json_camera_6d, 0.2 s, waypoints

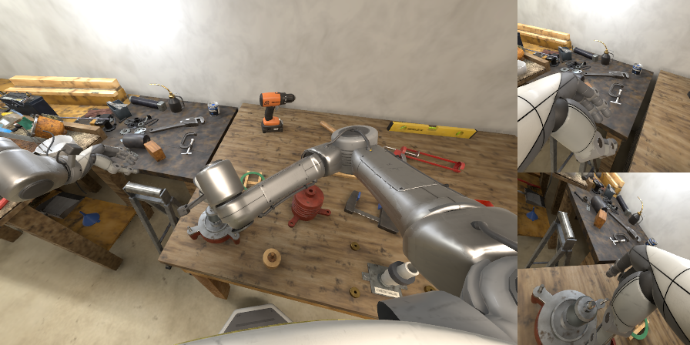R -152 89 588, 0 66 76, -54 -64 55, 73, tips 9 -10 133, 16 111 134, 6 47 80, -11 44 71. L -389 -24 580, 54 24 81, 54 64 -55, 34, tips 14 -26 134, 26 -76 135, 7 -76 136, -11 -43 71. Base. Camera 690, 0 -65 -76
{"right": {"position": [-0.152, 0.089, 0.588], "rotation": [-0.841, 0.407, -0.358, -0.542, -0.637, 0.549], "gripper": 0.073, "thumb": [0.009, -0.010, 0.133], "index": [0.016, 0.111, 0.134], "middle": [0.006, 0.047, 0.080], "ring": [-0.011, 0.044, 0.071]}, "left": {"position": [-0.389, -0.024, 0.580], "rotation": [0.648, -0.732, -0.211, 0.541, 0.637, -0.549], "gripper": 0.034, "thumb": [0.014, -0.026, 0.134], "index": [0.026, -0.076, 0.135], "middle": [0.007, -0.076, 0.136], "ring": [-0.011, -0.043, 0.071]}, "base": [0.000, 0.000, 0.000]}

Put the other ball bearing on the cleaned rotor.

{"right": {"position": [-0.130, 0.082, 0.594], "rotation": [-0.869, 0.372, -0.327, -0.495, -0.657, 0.568], "gripper": 0.059, "thumb": [0.011, 0.000, 0.134], "index": [0.016, 0.099, 0.135], "middle": [0.007, 0.047, 0.081], "ring": [-0.011, 0.044, 0.071]}, "left": {"position": [-0.389, -0.024, 0.580], "rotation": [0.648, -0.732, -0.211, 0.541, 0.637, -0.549], "gripper": 0.034, "thumb": [0.014, -0.026, 0.134], "index": [0.026, -0.076, 0.136], "middle": [0.007, -0.076, 0.136], "ring": [-0.011, -0.044, 0.070]}, "base": [0.000, 0.000, 0.000]}
